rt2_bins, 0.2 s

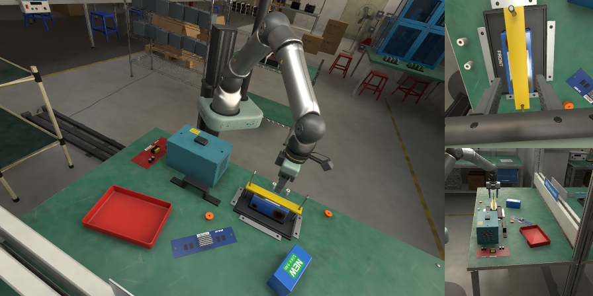R 619 -51 159, 0 0 -100, 67 -74 0, 48. Base. Camera 949 -491 662, -67 39 -63, 37 91 17

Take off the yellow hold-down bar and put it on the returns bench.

0 128 127 111 128 128 128 144 128 128 128
